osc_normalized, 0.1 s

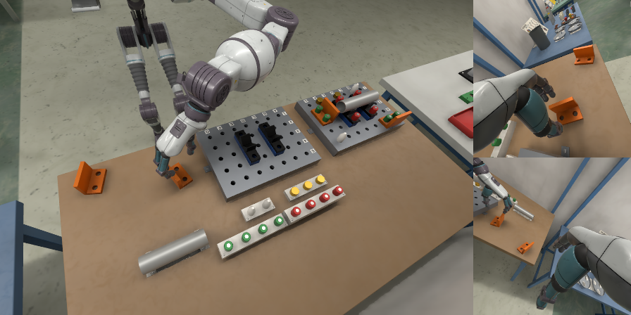R 542 -404 316, 0 0 -100, 100 0 0, 119, tips 21 -14 152, 30 130 154, 6 130 155. L 818 -29 113, 0 1 -100, -48 88 1, 66, tips 22 -15 153, 34 -101 155, 9 -102 155. Base. Camera 1169 -41 674, -45 27 -85, 38 92 9

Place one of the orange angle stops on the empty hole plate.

[0.000, 0.000, 0.000, 0.000, 0.000, 0.000, -1.00, 0.000, 0.000, 0.000, 0.000, 0.000, 0.000, 0.000, 0.000, 0.000, 0.002, -0.054, -0.041, -0.005, 0.003, -0.068, -0.12, 0.000, 0.000, 0.000, 0.000, 0.000, 0.000, 0.000, 0.000, 0.000, 0.000, 0.000, 0.000]
